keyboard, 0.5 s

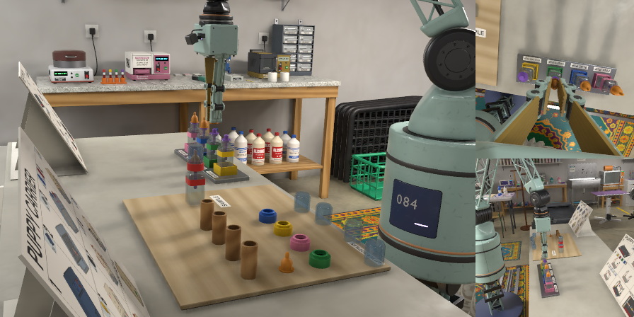R -59 256 1404, 0 100 0, -43 0 90, 15. Base. Camera 418, 1 26 96, 100 -3 0

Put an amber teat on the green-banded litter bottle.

> d2 f16 w1 x2
